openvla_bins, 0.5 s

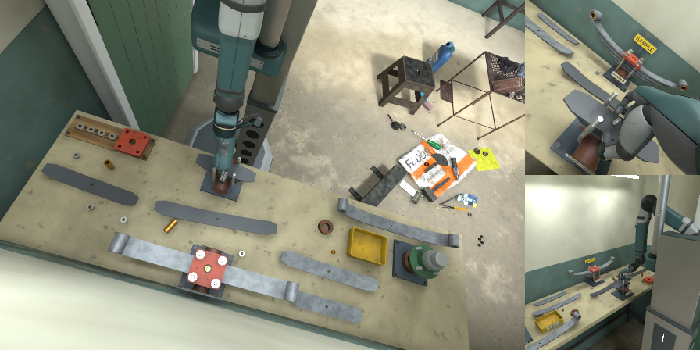R -111 -19 827, -6 35 93, -23 91 -36, 24, tips 17 21 108, 16 75 109, 6 45 63. Base. Camera 866, 21 -36 -91

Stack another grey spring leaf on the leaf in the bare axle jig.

125 132 139 128 128 128 24 128 128 128 128 128 128 128 128 128 128 128 128
